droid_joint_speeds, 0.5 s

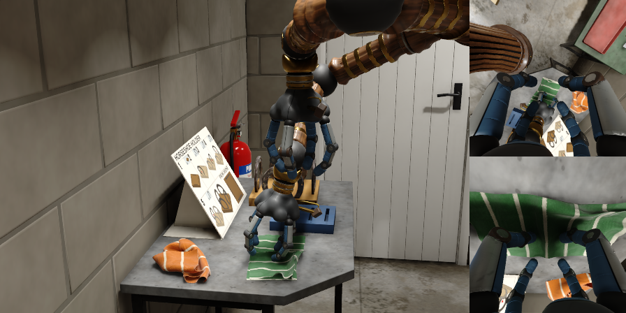R joints 26 67 -117 102 44 -71 45, 590 2 26, 26 1 -97, 65 74 18, 71, tips 0 -45 178, 44 1 178, 0 46 179, -46 0 179. L joints 59 97 -98 137 89 -81 -29, 475 222 332, -1 3 -100, 29 96 2, 65, tips 0 43 179, 42 0 178, 0 -42 179, -42 0 178. Torso joints 489. Base. Camera 364 1432 682, 20 -94 -26, -98 -20 -3

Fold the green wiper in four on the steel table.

[0.00, -0.01, -0.01, 0.02, -0.02, -0.01, 0.02, 0.72, 0.000, 0.014, 0.000, -0.015, 0.000, 0.000, 0.000, -0.014, 0.000, 0.016, 0.000, 0.000, 0.00, 0.00, 0.00, 0.00, 0.00, 0.00, 0.00, 0.66, 0.000, 0.000, 0.000, 0.000, 0.000, 0.000, 0.000, 0.000, 0.000, 0.000, 0.000, 0.000, 0.000, 0.000, 0.000, 0.000]
